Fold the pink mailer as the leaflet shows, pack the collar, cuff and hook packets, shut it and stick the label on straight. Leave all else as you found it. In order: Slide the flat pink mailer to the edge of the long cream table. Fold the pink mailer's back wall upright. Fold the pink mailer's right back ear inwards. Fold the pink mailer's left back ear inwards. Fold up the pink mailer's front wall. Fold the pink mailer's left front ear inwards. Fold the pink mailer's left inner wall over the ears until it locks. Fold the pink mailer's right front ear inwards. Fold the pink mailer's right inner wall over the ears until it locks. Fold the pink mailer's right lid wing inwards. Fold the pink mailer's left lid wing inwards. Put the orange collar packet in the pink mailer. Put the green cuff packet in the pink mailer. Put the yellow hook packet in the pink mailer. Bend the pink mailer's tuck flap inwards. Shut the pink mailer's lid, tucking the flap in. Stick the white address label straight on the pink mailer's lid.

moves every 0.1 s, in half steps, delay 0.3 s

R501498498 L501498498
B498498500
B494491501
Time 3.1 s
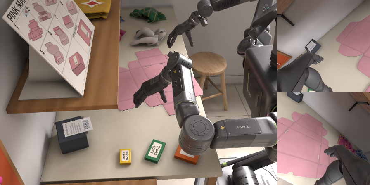C541 R550703579500600500400500498096t515488623i521606624m504606625r487607622l472604602e648631578 L507702471500600500600500502096t515512623i521394624m504394625r487393622l472396602e538666392

B489482502
B483472503
B478463503
B473455504
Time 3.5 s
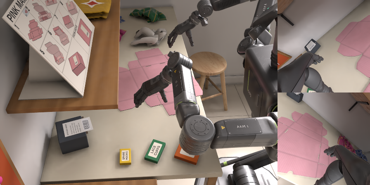C541 R551703580500600500400500498096t515488623i521606624m504606625r487607622l472604602e649631580 L508702472500600500600500502096t515512623i521394624m504394625r487393622l472396602e539666394

B469450504
B466445505
B465443505
B464441505
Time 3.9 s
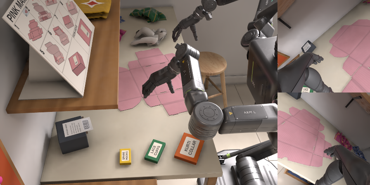C541 R559703596500600500400500497096t515488623i521606624m504606625r487607622l472604602e656631594 L517702487500600500600500503096t515512623i521394624m504394625r487393622l472396602e548666407

B464442505
B465443505
B466444505
B469450505
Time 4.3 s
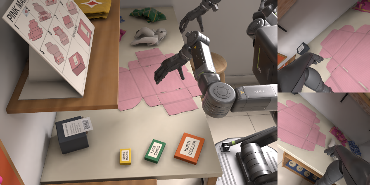C541 R572704620500600500400500495096t515488623i521606624m504606625r487607622l472604602e668631619 L531702511500600500600500505096t515512623i521394624m504394625r487393622l472396602e563666430

B473456504
B477463504
B482471503
B487479502
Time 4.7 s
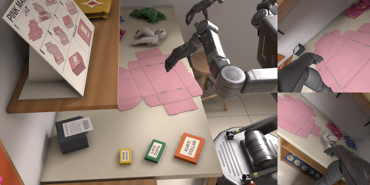C541 R583704642500600499400500494096t515488623i521606624m504606625r487607622l472604602e679631643 L544702532500600500600500506096t515512623i521394624m504394625r487393622l472396602e577666452

B494489501
hold
hold
hold
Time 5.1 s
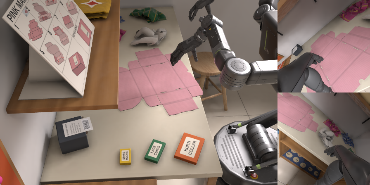C541 R588703653500600500400500493096t515488623i521606624m504606625r487607622l472604602e686630656 L550702543500600500600500507096t515512623i521394624m504394625r487393622l472396602e585666465

hold
hold
hold
hold
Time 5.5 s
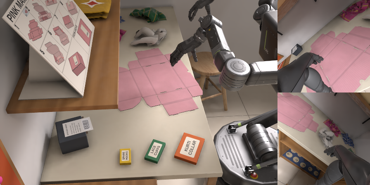C541 R588703652500600500400500493096t515488623i521606624m504606625r487607622l472604602e686630657 L550702542500600500600500507096t515512623i521394624m504394625r487393622l472396602e585666465

hold
R483498485 L493500480501498498500
R468498479501498498500 L488500470502496497500
R472498481e472516521 L488500472
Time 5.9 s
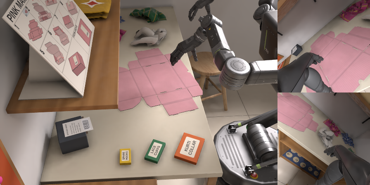C541 R588704653500600500400500493096t515488623i521606624m504606625r487607622l472604602e686631657 L550702543500600500600500507096t515512623i521394624m504394625r487393622l472396602e585666466

Re497536521 L495500488501498498500
Re510548522
Re509548519
R500498496t500501501i500499501m500498500r500498500l500499501e505548519 L500496496t500499500i500501500m500502500r500502500l500501501
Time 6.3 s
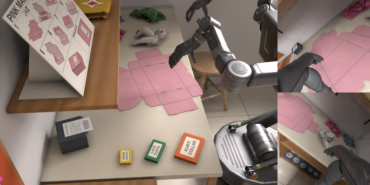C541 R583704650501600500400501492096t515488623i521606624m504606625r487607622l472604602e681631659 L548702538502600501600498509096t515512623i521394624m504394625r487393622l472396602e586667463

R471498478501498498500t500507501i500493501m500493500r500493500l500495503e468542527 L487500467499496497500t500493501i500507501m500507500r500507500l500505503
R435500457500494496500t500511501i500488501m500488500r500488500l500492504 L470502432501490494500t500489501i500512501m500512500r500512500l500508504
R409500442500492496500t500515501i500486501m500488500r500488500l501492504 L458504406502486489500t500492501i500507501m500512500r500512500l500508504
R402502438500492496500t500513500i500488500m500488500r500488500l501492504 L455506399503484488500t500494500i500505500m500505500r500505500l500503501
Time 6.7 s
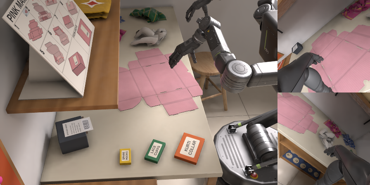C541 R583704650501600500400501492096t515489623i521604625m504605625r487605622l472604603e683640663 L548702538502600500600498509096t515511623i521395625m504395625r488394622l472396603e586667463

R410498443502494497500t500512500i500489500m500488500r500488500l500493503 L459504407502486489500i500501500r500503500l500502501
R422500452502496497500t500513500i500489500m500488500r500488500l500491502 L465502417502488492500t500489501i500506500m500501500l500502501e516500456
R430498457501496498500t500514500i500489500m500488500r500488500l500489501e372658493 L469502426502490492500t500498500i500502500m500502500
R424500451500494496500t500512500i500489500m500488500r500488500l500488500e362652466 L470508425502488492500t500492500i500503500m500503500
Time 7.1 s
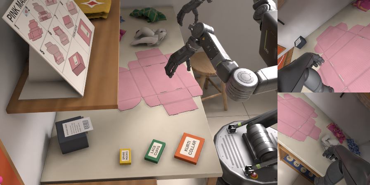C541 R565704639504600500401504487069t515505624i521588626m504590625r488590622l473594608e664651671 L540704520509600502598491519080t515501624i521406626m504406625r488406622l472404607e589668452

R413498442502492497500t500504500i500498500m500499500r500494500l500492500e352612444 L469520426502488492500t500503500i500499500m500501500
R406500436503492495500t501515497i500492498m500496499r500495500l500493500 L474548438501492494500
R406500436503492495500t500501500i500497500m500497500r500498500l500497500 L484572460500496496500i500499500
R406498438502492497500t500506499i500494499m500496499l500497500 L493582480
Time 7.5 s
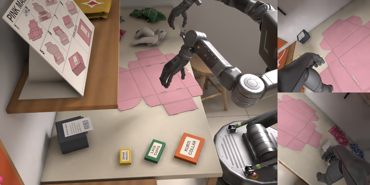C541 R550704630507600501402507484040t515520624i521575626m504575625r488575622l472580609e638681670 L533705506515599505595485526070t515494625i521409626m504408625r488407622l472406608e592669444

R408498439502494497500t501514496i500489498m500493499 L499580490
R407498441502494497500t500501500i500499500m500499500 L502564497
R408498439502492497500t500493502i500504501 L503540499
R407500441502492497500t499488503 L503518499
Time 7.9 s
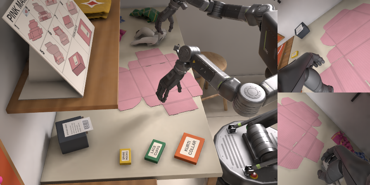C541 R531705618511599503403511479030t515526624i521570625m504573625r488572622l472575609e612692656 L530719498517598505594482529075t515498625i521408626m504408625r488407622l472406608e594675440

R409502442501494498500
R410504443501494498500
R416512449501494498500t500499500
R434536462501496498500
